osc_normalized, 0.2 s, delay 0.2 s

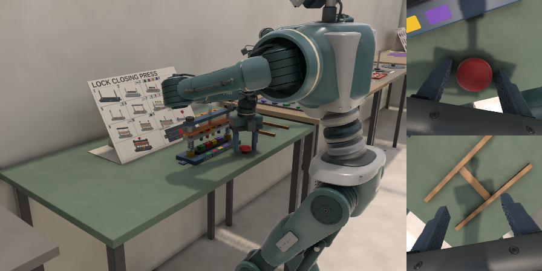R 422 -298 181, 9 14 -99, 86 -51 0, 70. L 289 -3 19, 0 0 -100, -51 -86 0, 60. Base. Camera -376 1066 502, 59 -74 -33, -78 -62 0

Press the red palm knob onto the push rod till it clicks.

[0.000, 0.000, 0.000, 0.000, 0.000, 0.000, -0.28, 0.000, 0.000, 0.000, 0.000, 0.000, 0.000, 0.43, 0.000, 0.000, 0.000]
